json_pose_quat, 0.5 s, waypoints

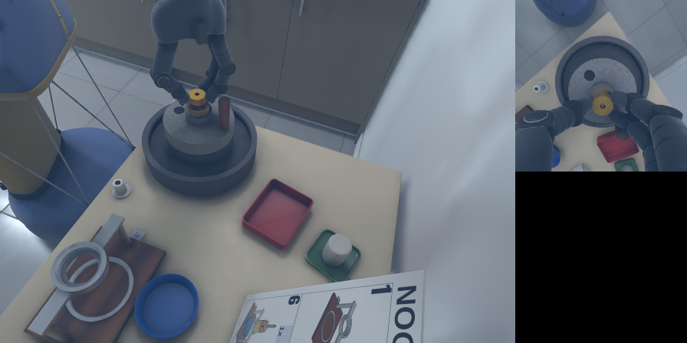R 606 -393 178, 0 0 -100, 88 47 0, 24, tips 0 -24 177, 15 22 178, -15 22 178. Camera 678 -870 577, 7 60 -80, 100 -2 8
{"arm": {"position": [0.606, -0.393, 0.178], "rotation": [0.001, -0.515, -0.857, 0.002], "gripper": 0.024, "thumb": [0.000, -0.024, 0.177], "index": [0.015, 0.022, 0.178], "middle": [-0.015, 0.022, 0.178]}}

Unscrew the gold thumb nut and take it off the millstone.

{"arm": {"position": [0.607, -0.394, 0.178], "rotation": [0.003, -0.054, -0.999, 0.002], "gripper": 0.006, "thumb": [0.000, -0.013, 0.173], "index": [0.015, 0.015, 0.175], "middle": [-0.015, 0.014, 0.175]}}
